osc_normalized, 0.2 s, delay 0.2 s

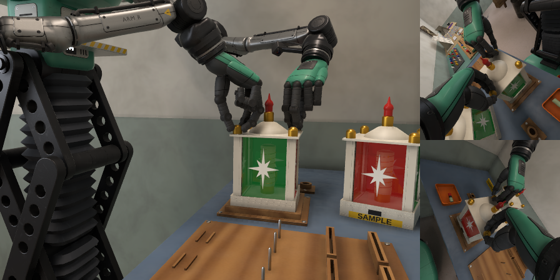R 369 25 975, -1 1 -100, 82 58 0, 10, tips 14 35 123, 24 59 125, 6 60 125, -10 40 59, -21 40 54. L 475 131 974, 1 1 -100, 29 96 1, 10, tips 16 -35 124, 24 -60 125, 6 -59 125, -9 -40 58, -21 -40 53. Base. Camera 523 -605 1028, -31 94 -13, 95 31 0

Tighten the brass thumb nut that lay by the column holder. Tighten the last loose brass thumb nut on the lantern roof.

[-0.006, 0.000, 0.000, 0.008, 0.003, -0.043, 1.00, 0.000, 0.000, 0.000, 0.000, 0.000, 0.000, 0.000, 0.000, 0.000, 0.000, 0.005, -0.008, -0.003, 0.006, -0.011, 0.000, 0.000, 0.000, -0.002, 0.001, -0.031, 1.00, 0.000, 0.000, 0.000, 0.000, 0.000, 0.000, 0.000, 0.000, 0.000, 0.000, 0.000, 0.000, 0.000, 0.000, 0.000, 0.000, 0.000, 0.000]
